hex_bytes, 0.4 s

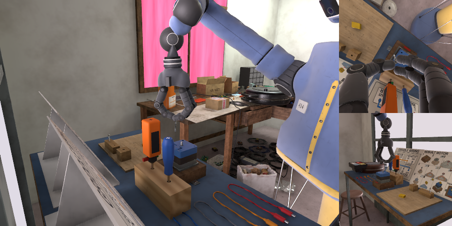R 20 214 715, 5 100 2, 91 -4 -41, 0, tips 0 -13 158, 15 11 160, -15 7 159. Base. Camera 401, 0 26 97, 100 0 0

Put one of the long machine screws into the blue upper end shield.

7F09169138007EB81CFF9800800800800800800800800800800800800
